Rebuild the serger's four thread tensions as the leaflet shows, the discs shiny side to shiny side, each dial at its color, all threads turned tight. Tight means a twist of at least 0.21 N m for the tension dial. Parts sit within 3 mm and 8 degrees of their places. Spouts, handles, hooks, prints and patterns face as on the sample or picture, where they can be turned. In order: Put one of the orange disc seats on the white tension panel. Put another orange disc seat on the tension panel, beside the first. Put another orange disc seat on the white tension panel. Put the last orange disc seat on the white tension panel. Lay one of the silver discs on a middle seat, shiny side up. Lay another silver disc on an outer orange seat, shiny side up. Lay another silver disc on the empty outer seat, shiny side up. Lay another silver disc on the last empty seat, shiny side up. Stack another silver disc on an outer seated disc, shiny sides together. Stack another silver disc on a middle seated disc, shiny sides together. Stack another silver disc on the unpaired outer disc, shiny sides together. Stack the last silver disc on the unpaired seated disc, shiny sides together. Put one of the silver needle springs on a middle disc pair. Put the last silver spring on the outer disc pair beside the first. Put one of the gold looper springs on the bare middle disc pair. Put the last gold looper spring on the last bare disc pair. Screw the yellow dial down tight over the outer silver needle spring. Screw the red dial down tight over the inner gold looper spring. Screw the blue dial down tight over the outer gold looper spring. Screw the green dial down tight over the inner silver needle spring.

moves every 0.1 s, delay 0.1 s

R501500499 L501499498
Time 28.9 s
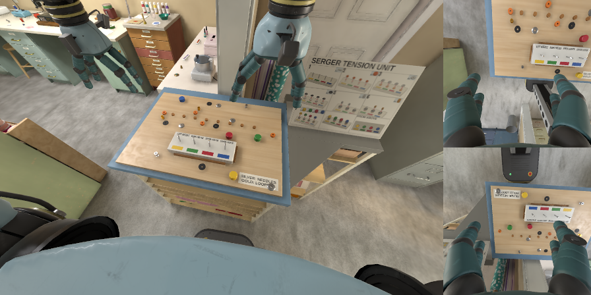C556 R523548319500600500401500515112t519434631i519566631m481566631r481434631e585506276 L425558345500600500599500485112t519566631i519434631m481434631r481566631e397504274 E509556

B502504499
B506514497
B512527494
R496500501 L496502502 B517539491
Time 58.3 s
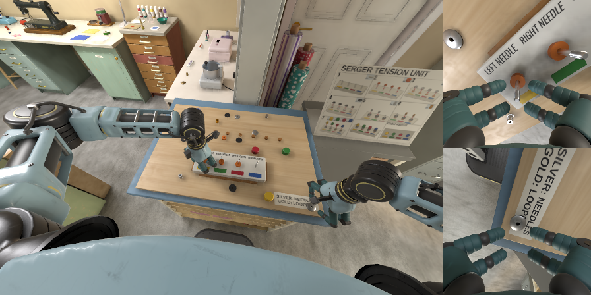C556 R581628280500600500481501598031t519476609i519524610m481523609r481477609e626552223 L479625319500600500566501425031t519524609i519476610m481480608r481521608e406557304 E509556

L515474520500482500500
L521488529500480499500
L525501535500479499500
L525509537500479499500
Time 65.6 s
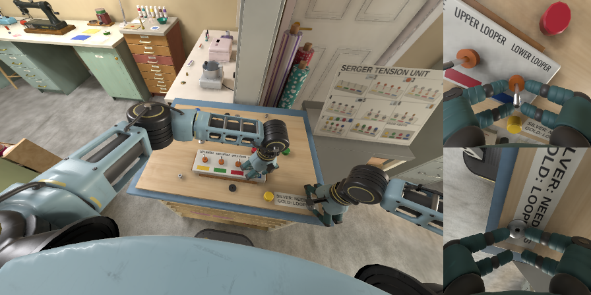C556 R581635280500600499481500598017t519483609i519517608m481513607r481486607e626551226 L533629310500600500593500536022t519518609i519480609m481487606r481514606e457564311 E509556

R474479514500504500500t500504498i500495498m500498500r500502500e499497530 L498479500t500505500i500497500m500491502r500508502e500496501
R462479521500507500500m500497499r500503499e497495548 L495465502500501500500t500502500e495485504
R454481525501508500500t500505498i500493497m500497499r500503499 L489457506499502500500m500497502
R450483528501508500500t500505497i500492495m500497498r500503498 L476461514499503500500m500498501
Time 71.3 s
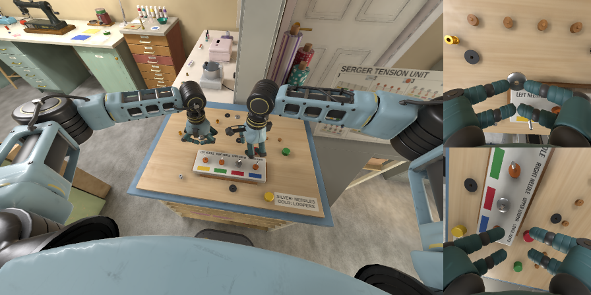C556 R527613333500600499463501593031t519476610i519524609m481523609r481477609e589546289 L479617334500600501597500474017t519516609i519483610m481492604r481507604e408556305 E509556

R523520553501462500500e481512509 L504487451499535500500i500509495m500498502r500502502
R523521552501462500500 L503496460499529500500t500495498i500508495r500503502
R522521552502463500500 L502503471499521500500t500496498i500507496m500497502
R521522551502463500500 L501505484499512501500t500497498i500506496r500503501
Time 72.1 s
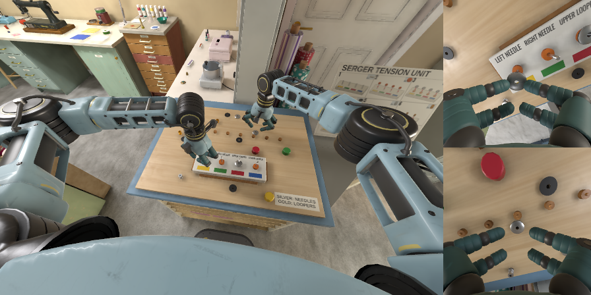C556 R540626365500600499408500539031t519476610i519524609m481523609r481477609e567557295 L480615318499600500578501437017t519516609i519483610m481488607r481511607e406555303 E509556

L501499498m500502499
Li500508495r500498499
hold
Li500507496
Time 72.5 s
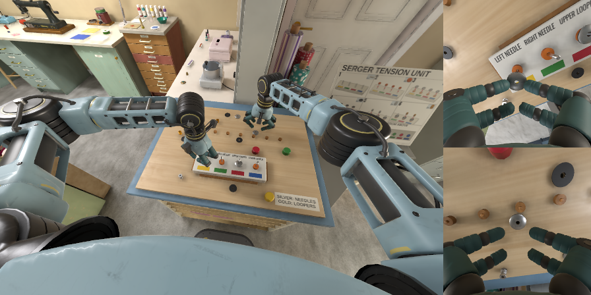C556 R541628367500600500406500533031t519476610i519524609m481523609r481477609e564558295 L480615318499600499578500437017t519516609i519483610m481489606r481510607e406555304 E509556

Lm500499500r500501500
Li500506496m500499501
Lr500501501
R501499497
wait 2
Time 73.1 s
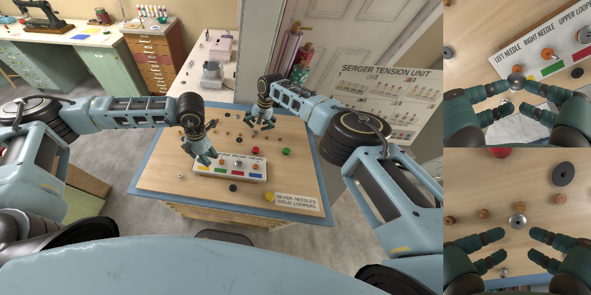C556 R541628367500600500406500533031t519476610i519524609m481523609r481477609e565558295 L480615318499600499578500437017t519516609i519483610m481489607r481511607e406555304 E509556

hold
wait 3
R499508498 L500501499
R498517498 L500502499
R499520498 L500504500e499499500
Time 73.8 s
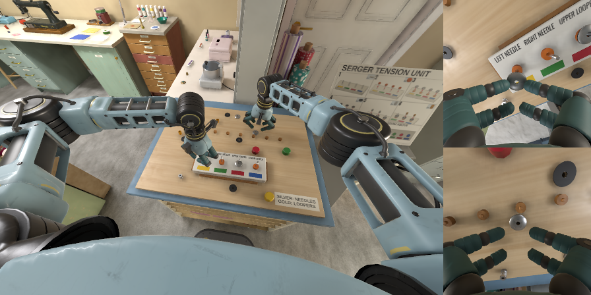C556 R541632367500600500406500533031t519476610i519524609m481523609r481477609e563560295 L480615318499600499578500437017t519516609i519483610m481489607r481511607e406555304 E509556

R499515498t500506499i500495499m500495500r500505500 L500506500e499500500
R500508498 L500508499e500501500
R500503497t500505500i500495500m500495500r500505500 L501511498
Rt500499500i500495500m500495500r500505500 L501518498
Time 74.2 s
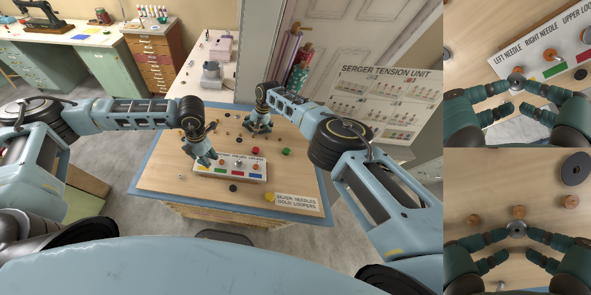C556 R541636367500600500406500533022t519482609i519520609m481519609r481481609e560562295 L480618318499600500578500437017t519516609i519483609m481489607r481511607e406556304 E509556

Rt500501499i500497499m500498499r500502499 L500525500
Rt500503498i500496497m500497498r500503498 L500521500
Rt500505498m500497498 L500513500t500497499i500505498
Ri500497499 Lt500499499i500501499
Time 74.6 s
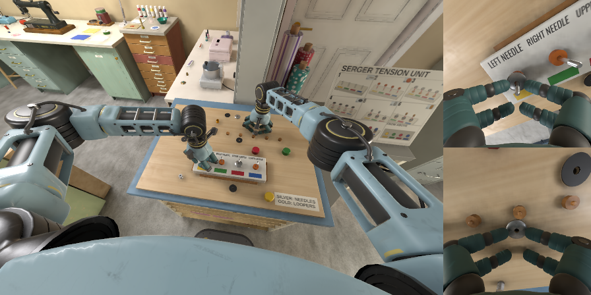C556 R541636367500600500406500533018t519483607i519517607m481515607r481485607e560562295 L480626318499600499578500437017t519516609i519483609m481489607r481511607e407559304 E509556

R501499498i500497499m500498499r500502499 L500501499t500501500i500499500m500499500r500501500
R501495498i500496499m500498499r500503499 Lt500503500i500496500m500497500r500503500
R500487497t500503499i500495498m500497499 L501497499t500506500i500494500m500494500r500506500
R500474493500502500500t500504499i500494498m500497499r500503499 L501490499i500496500m500492501r500509501
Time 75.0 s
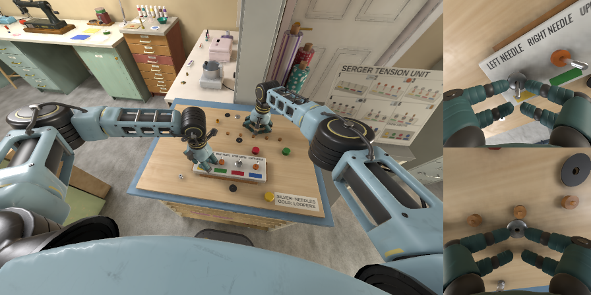C556 R541634367500600500406500533017t519483608i519517608m481513607r481487606e562561295 L480626318499600499578500437023t519519609i519480609m481486607r481514607e407559303 E509556

R499464484500505500500t500505498i500493497m500497499r500503499 L501481498m500493502
R497462469500508500500t500506497i500492495m500497498r500503498e549474495 L500468498r500505502
R496467453499510501500i500490494m500497498r500504498e556472488 L500460498m500497501r500503501
R495475441499511501500t500507496m500497498 L500461499
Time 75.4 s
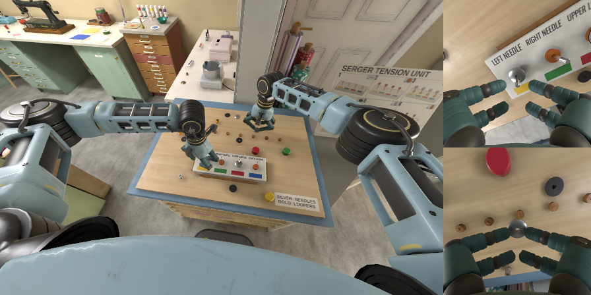C556 R539622359501600501409500540017t519484608i519517609m481509605r481491605e578553293 L480616318500600500578500437028t519522609i519478609m481479609r481521609e406555303 E509556

R494480436499512501500i500489493m500497499r500503499 L500469499500500500500
R493483435499512500500t500507497i500490494m500499500r500501500 L500482499
R493485436498511500500t500506497i500491495m500501501r500499501
R493486437498511500500t500505498i500492496m500502502r500498502e527490483 L500498499
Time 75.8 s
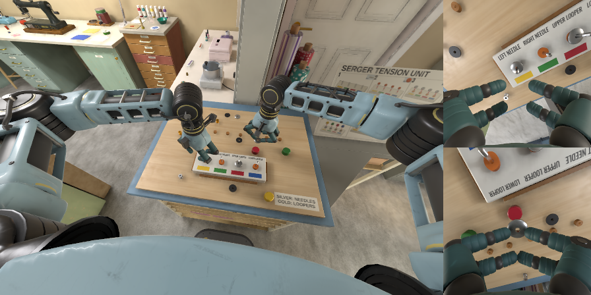C556 R537615334500600501416500554017t519484609i519518609m481508605r481492605e594547286 L480608318500600500578500437028t519522609i519478609m481478609r481522609e405552304 E509556

R494489440498511501500t500504498i500493496m500503502r500497502e523490484
R495496452498509501500t500503498i500494496m500503502r500497502e515496489
R496503466498506500500i500494497r500497502e508501494
R498505481t500503499i500495497m500502501
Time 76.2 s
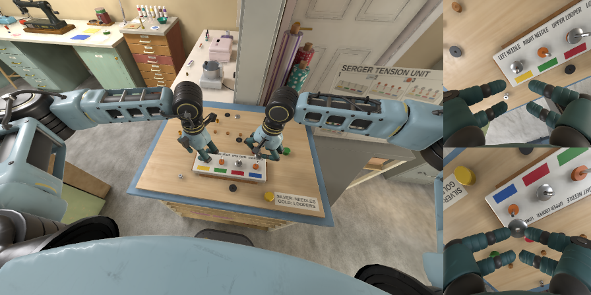C556 R535614320500600501421500562017t519484609i519517609m481511607r481489607e600545282 L480608318500600500578500437028t519522609i519478609m481478609r481522609e405552304 E509556

hold
Rr500499500
Rt500503498
hold
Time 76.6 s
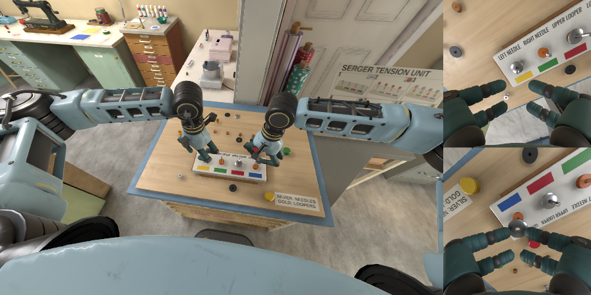C556 R535614318500600500422500563017t519484610i519518609m481512607r481488607e601545281 L480608318500600500578500437028t519522609i519478609m481478609r481522609e405552304 E509556

hold
hold
R499500500i500494497
Rr500501500
hold
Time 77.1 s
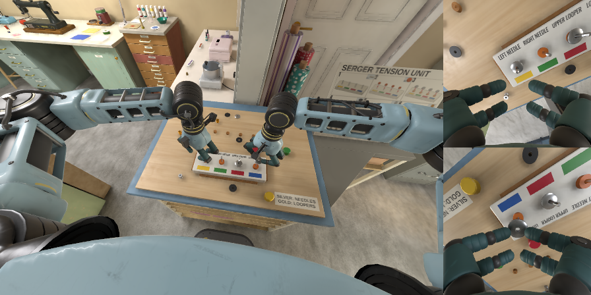C556 R535614318500600499422501562017t519484609i519517609m481512607r481488607e600545282 L480608318500600500578500437028t519522609i519478609m481478609r481522609e405552304 E509556

hold
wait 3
R501502500
R501504500
R501505500
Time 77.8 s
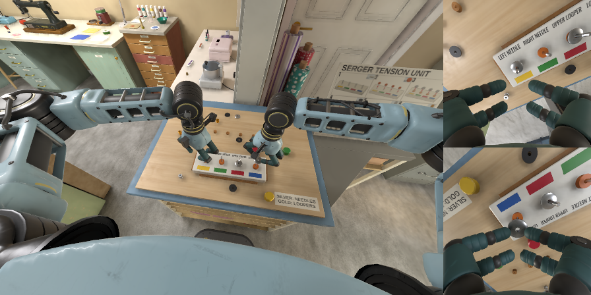C556 R535615318500600499422501562017t519484609i519517609m481512607r481489607e600546282 L480608318500600500578500437028t519522609i519478609m481478609r481522609e405552304 E509556

R500506499
R500508499
R500512499
R500519499
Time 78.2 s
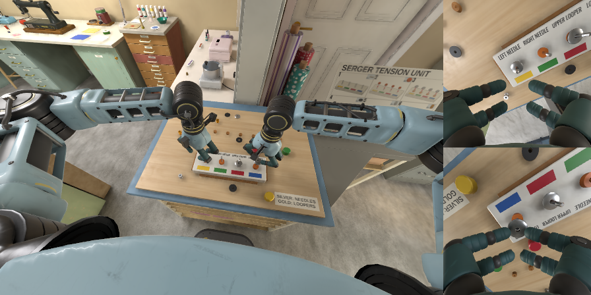C556 R535618318500600499422501562017t519484609i519517609m481512607r481489607e600547282 L480608318500600500578500437028t519522609i519478609m481478609r481522609e405552304 E509556

R500524498
R500520498
R500512499
R500505499
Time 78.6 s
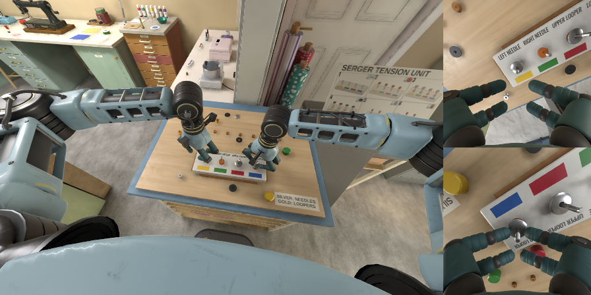C556 R535625318500600499422501562017t519484609i519517609m481512607r481489607e599550282 L480608318500600500578500437028t519522609i519478609m481478609r481522609e405552304 E509556

hold
R500500499
hold
hold
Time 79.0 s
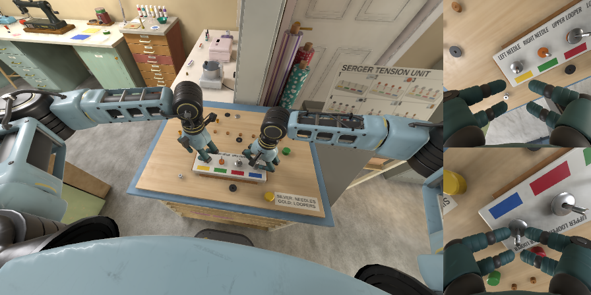C556 R535626318500600499422501562017t519484609i519517609m481512607r481489607e599551283 L480608318500600500578500437028t519522609i519478609m481478609r481522609e405552304 E509556

R500499499t500501499i500497498
R500498499t500501500i500500501
Rt500498500i500502500m500502500r500498500
R500497499t500495500i500505500m500505500r500495500
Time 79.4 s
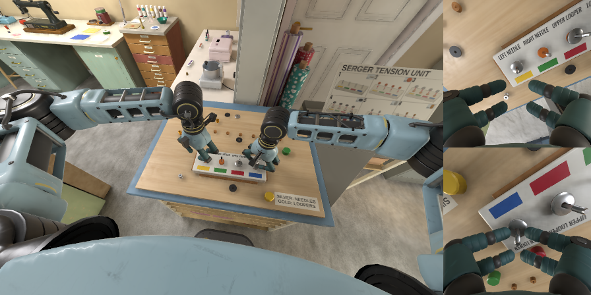C556 R535625318500600499422501562018t519484609i519518610m481512607r481489607e599550282 L480608318500600500578500437028t519522609i519478609m481478609r481522609e405552304 E509556

R500491499t500494500i500506500m500508501r500491501
R500482499i500503499m500508501r500492501
R500469499m500506501r500494501e502484498
R500460499m500503501e502480498
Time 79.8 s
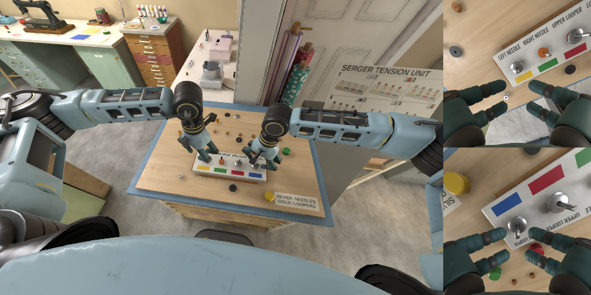C556 R535620318500600500422500562028t519478609i519522609m481520608r481480608e600548282 L480608318500600500578500437028t519522609i519478609m481478609r481522609e405552304 E509556

R500460499r500498501
R500468499m500501501
R500481499
hold
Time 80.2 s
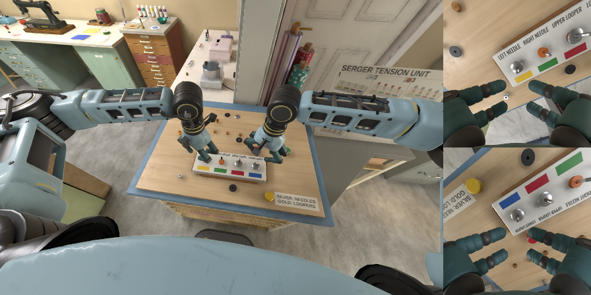C556 R535608318500600500422500563028t519478609i519522609m481522609r481478609e601543281 L480608318500600500578500437028t519522609i519478609m481478609r481522609e405552304 E509556

hold
hold
B500500501
B500499508
B499497518
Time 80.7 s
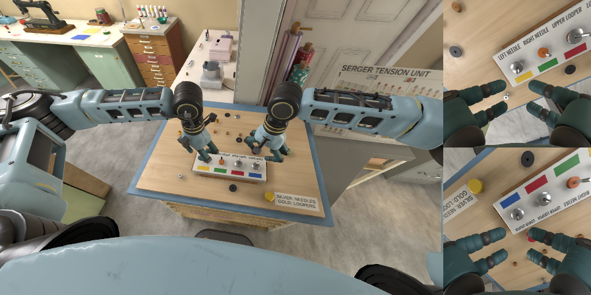C556 R535608318500600499422500562028t519478609i519522609m481522609r481478609e601543281 L480608318500600500578500437028t519522609i519478609m481478609r481522609e405552304 E509556

B499496522
B499498514
B500499505
B500500502
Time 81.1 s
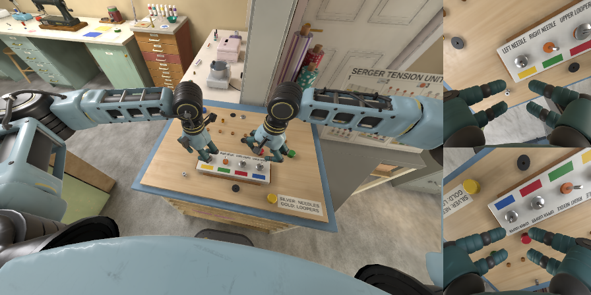C556 R535608318500600499422501562028t519478609i519522609m481522609r481478609e601543281 L480608318500600500578500437028t519522609i519478609m481478609r481522609e405552304 E509556

B500500503
B500499505
B500499507
B500498509
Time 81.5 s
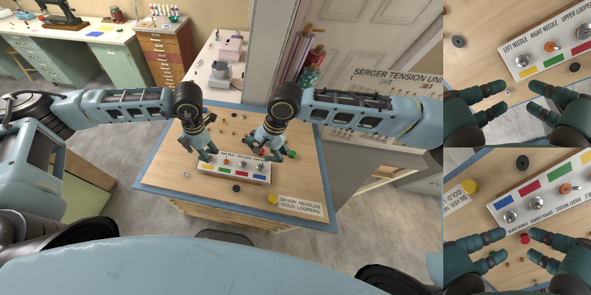C556 R535608318500600499422501562028t519478609i519522609m481522609r481478609e601543281 L480608318500600500578500437028t519522609i519478609m481478609r481522609e405552303 E509556

B499498511
B499498512
B499498513
B500498514
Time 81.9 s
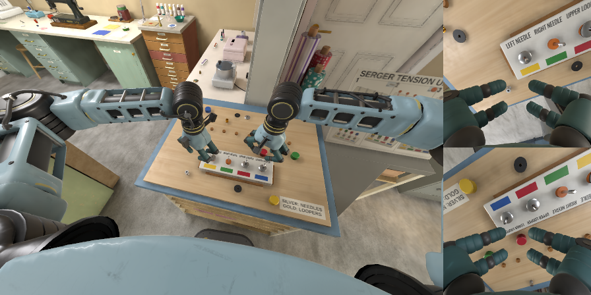C556 R535608318500600499422501562028t519478609i519522609m481522609r481478609e601543281 L480608318500600500578500437028t519522609i519478609m481478609r481522609e405552304 E509556

B500498515
B500498516
B499497517
B499497518
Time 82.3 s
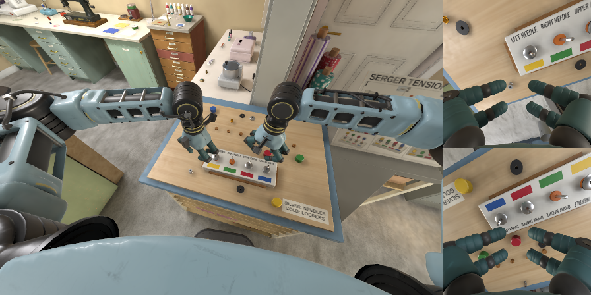C556 R535608318500600499422501562028t519478609i519522609m481522609r481478609e601543282 L480608318500600500578500437028t519522609i519478609m481478609r481522609e405552303 E509556

B499497518
B499497518
B499497518
B500498517
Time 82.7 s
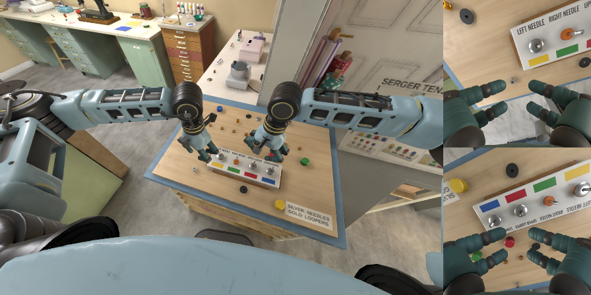C556 R535608318500600499422501562028t519478609i519522609m481522609r481478609e601543282 L480608318500600500578500437028t519522609i519478609m481478609r481522609e405552303 E509556

B500498517
B499497517
B499497517
B500498515
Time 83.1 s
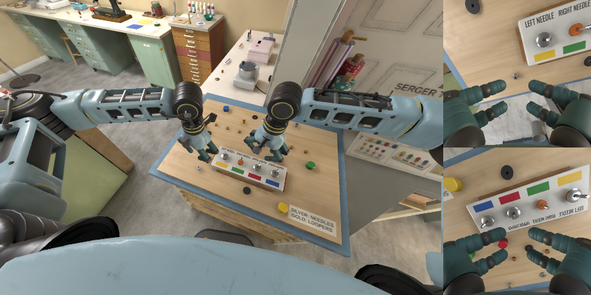C556 R535608318500600499422501562028t519478609i519522609m481522609r481478609e601543282 L480608318500600500578500437028t519522609i519478609m481478609r481522609e405552303 E509556

B500498514
B499498513
B499498513
B500498511
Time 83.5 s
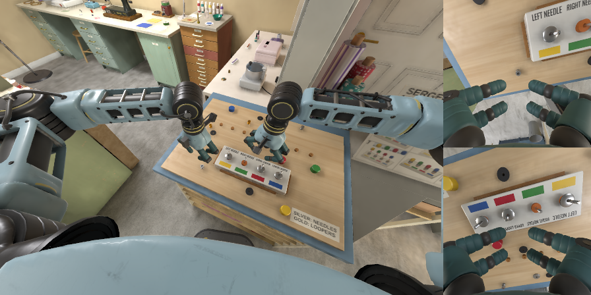C556 R535608318500600499422501562028t519478609i519522609m481522609r481478609e601543281 L480608318500600500578500437028t519522609i519478609m481478609r481522609e405552303 E509556

B500498509
B500499507
B499499506
B500499505
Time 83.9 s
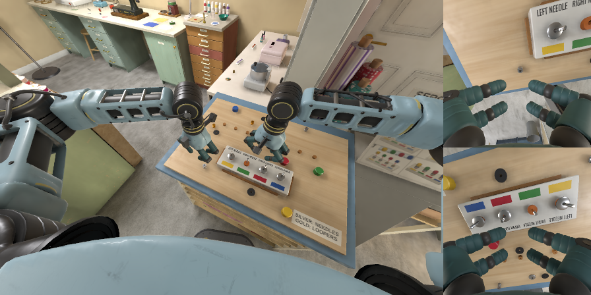C556 R535608318500600499422501562028t519478609i519522609m481522609r481478609e601543281 L480608318500600500578500437028t519522609i519478609m481478609r481522609e405552303 E509556

hold
hold
B499500500
B499500501
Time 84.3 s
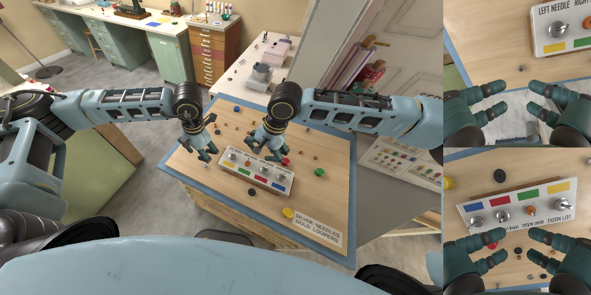C556 R535608318500600499422501562028t519478609i519522609m481522609r481478609e601543281 L480608318500600500578500437028t519522609i519478609m481478609r481522609e405552304 E509556

B500500502
B500500503
B500500503
B500500503
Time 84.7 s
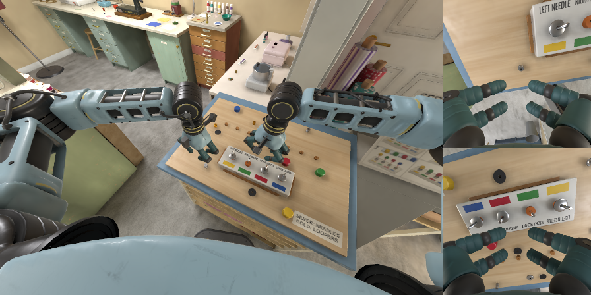C556 R535608318500600499422501562028t519478609i519522609m481522609r481478609e601543281 L480608318500600500578500437028t519522609i519478609m481478609r481522609e405552304 E509556

B500499504
B500499505
B500499505
B500499505
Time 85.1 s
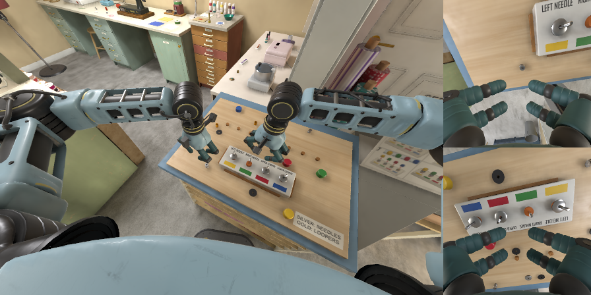C556 R535608318500600499422501562028t519478609i519522609m481522609r481478609e601543281 L480608318500600500578500437028t519522609i519478609m481478609r481522609e405552304 E509556

B500499506
B500499507
B499499507
B499499507
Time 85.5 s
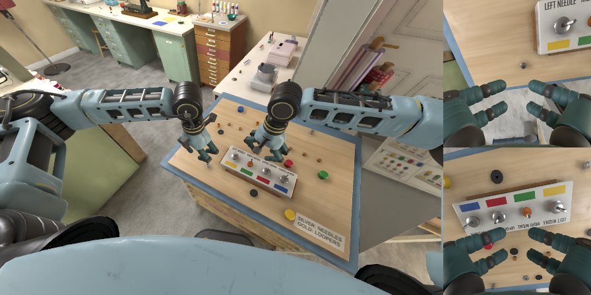C556 R535608318500600499422501562028t519478609i519522609m481522609r481478609e601543281 L480608318500600500578500437028t519522609i519478609m481478609r481522609e405552303 E509556

B500499507
B500499508
B500499508
B499499509
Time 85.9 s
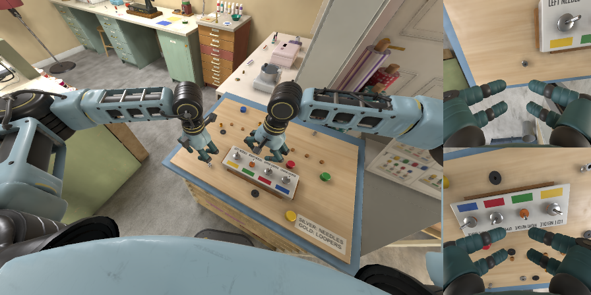C556 R535608318500600499422501562028t519478609i519522609m481522609r481478609e601543282 L480608318500600500578500437028t519522609i519478609m481478609r481522609e405552303 E509556

B500498509
B500498509
B500499509
B499499509
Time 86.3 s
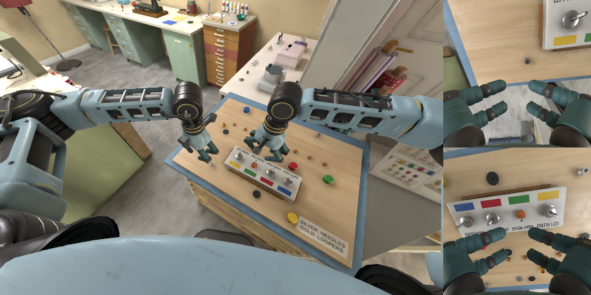C556 R535608318500600499422501562028t519478609i519522609m481522609r481478609e601543282 L480608318500600500578500437028t519522609i519478609m481478609r481522609e405552303 E509556

B499498509
B500498509
B500499509
B500499509
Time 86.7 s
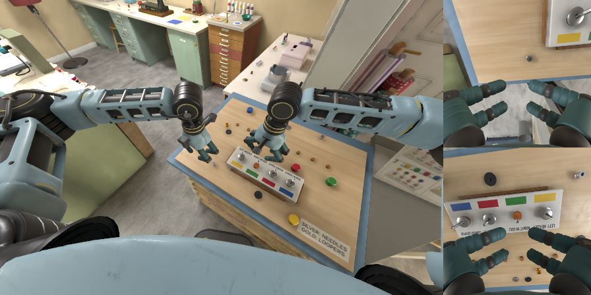C556 R535608318500600500422500562028t519478609i519522609m481522609r481478609e601543281 L480608318500600500578500437028t519522609i519478609m481478609r481522609e405552304 E509556

B499499509
B499499509
B500499508
B500498508
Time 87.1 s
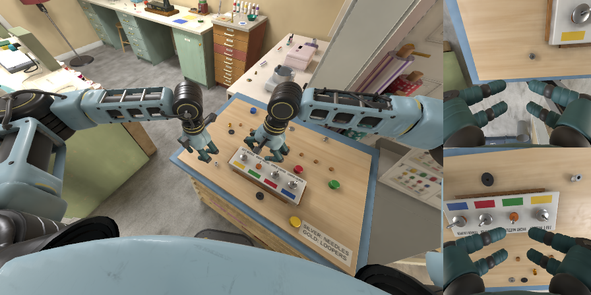C556 R535608318500600499422501562028t519478609i519522609m481522609r481478609e601543281 L480608318500600500578500437028t519522609i519478609m481478609r481522609e405552303 E509556

B500498508
B500499508
B500499507
B499499507
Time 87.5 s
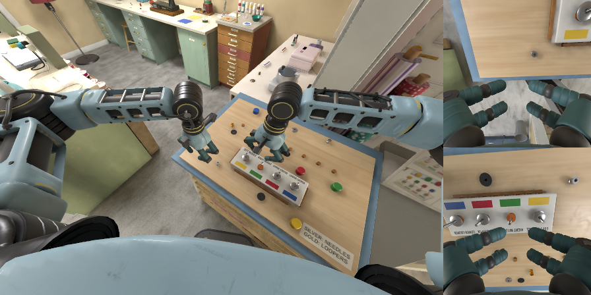C556 R535608318500600499422500562028t519478609i519522609m481522609r481478609e601543281 L480608318500600500578500437028t519522609i519478609m481478609r481522609e405552303 E509556

B499499507
B500499506
B500499505
B500499505
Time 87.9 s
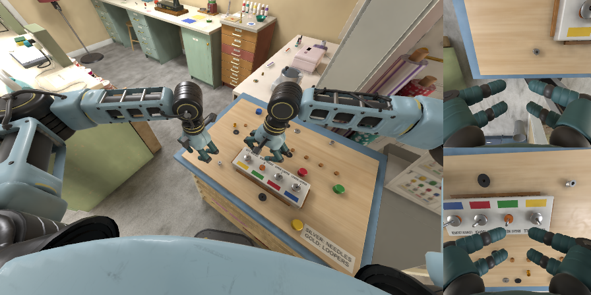C556 R535608318500600500422501562028t519478609i519522609m481522609r481478609e601543281 L480608318500600500578500437028t519522609i519478609m481478609r481522609e405552304 E509556

B500499505
B500500504
B500500503
B500500503
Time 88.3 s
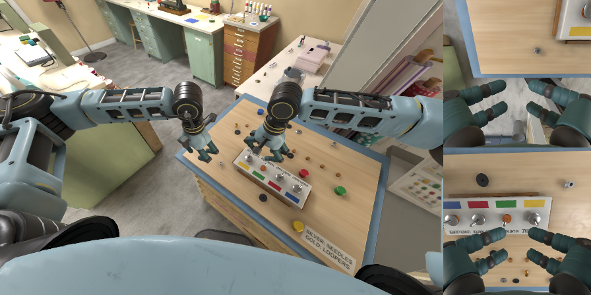C556 R535608318500600499422501562028t519478609i519522609m481522609r481478609e601543281 L480608318500600500578500437028t519522609i519478609m481478609r481522609e405552304 E509556

hold
B500499501
hold
B500500501
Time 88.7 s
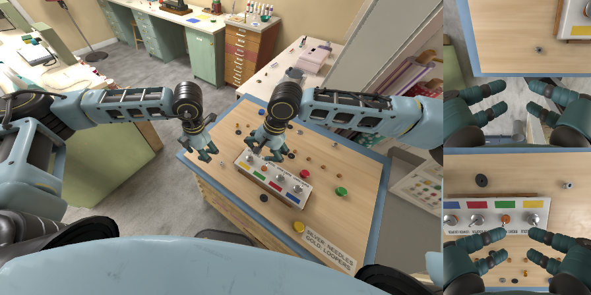C556 R535608318500600499422501562028t519478609i519522609m481522609r481478609e601543281 L480608318500600500578500437028t519522609i519478609m481478609r481522609e405552304 E509556

B499500504
B499499508
B500498512
B500498512
